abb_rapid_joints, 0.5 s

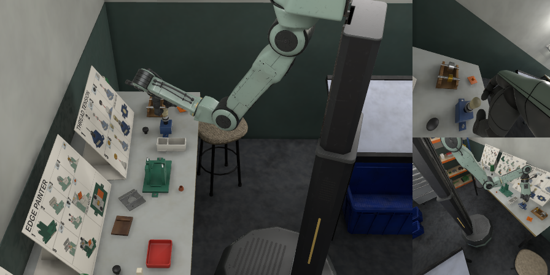R joints 3 22 84 -38 -110 91, 591 -153 121, 0 0 -100, -28 -96 0, 13, tips 19 33 128, 23 78 130, 8 54 76, -14 52 67. Torso joints 743. Base. Camera -103 1222 1313, 26 -70 -66, -94 -34 -1
MoveAbsJ [3.2,22.0,83.8,-38.5,-110.3,90.9], vmax, fine, tool0;
g_MoveTo 13.5;
Set_thumb [19.0,33.1,127.7];
Set_index [23.5,77.7,129.7];
Set_middle [8.2,53.7,75.9];
Set_ring [-13.5,51.7,67.0];
Set_torso [742.6];
Set_base [0.0,0.0,0.0];

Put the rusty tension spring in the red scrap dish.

MoveAbsJ [-8.5,4.8,108.6,-38.2,-104.5,70.1], vmax, fine, tool0;
g_MoveTo 13.4;
Set_thumb [21.2,33.6,128.3];
Set_index [23.5,79.9,130.8];
Set_middle [8.2,52.6,88.3];
Set_ring [-13.5,48.6,78.4];
Set_base [-0.1,0.0,0.0];
